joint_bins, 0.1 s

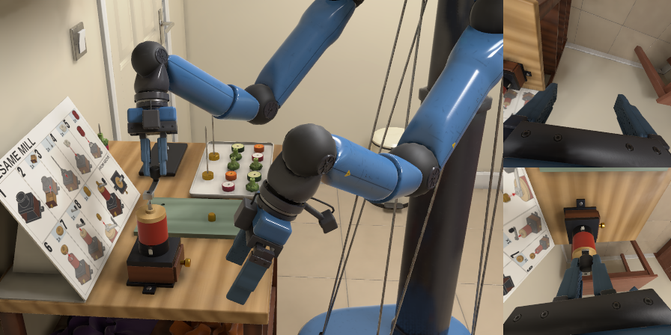R joints -2 43 84 26 -107 -45, 686 -102 1064, 26 43 -86, -86 51 0, 20. L joints 9 45 76 17 -98 -38, 739 262 1048, 41 -22 -88, 55 83 5, 94. Torso joints 675. Base. Camera 1151 876 1592, -52 -73 -44, -81 59 -1

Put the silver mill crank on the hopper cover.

128 127 129 129 129 128 1 128 128 128 128 128 128 255 128 128 128 128
